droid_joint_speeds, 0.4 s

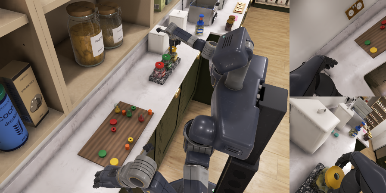R joints 61 86 -77 41 44 -80 68, 515 -684 135, 0 0 -100, 5 -100 0, 61, tips 15 7 124, 24 83 125, 7 83 125, -10 43 56, -22 42 51. L joints 103 71 -39 110 88 -107 -2, 300 457 259, 0 0 -100, -100 0 0, 96, tips 15 12 123, 21 -106 124, 4 -106 125, -13 -107 122, -28 -104 102. Torso joints 625. Base. Camera 37 760 1047, 32 -66 -68, -90 -44 0

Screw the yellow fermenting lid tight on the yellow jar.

[0.46, -0.14, 0.21, 0.31, 0.65, 0.68, -1.89, 0.29, 0.000, 0.000, 0.000, 0.000, 0.005, 0.000, 0.000, 0.007, 0.000, 0.000, -0.005, 0.013, 0.001, -0.005, 0.010, 0.00, -0.01, -0.01, 0.00, -0.01, 0.01, 0.00, 0.00, 0.000, 0.000, 0.000, 0.000, 0.000, 0.000, 0.000, 0.000, 0.000, 0.000, 0.000, 0.000, 0.000, 0.000, 0.000, 0.003, 0.000, 0.000, 0.000]
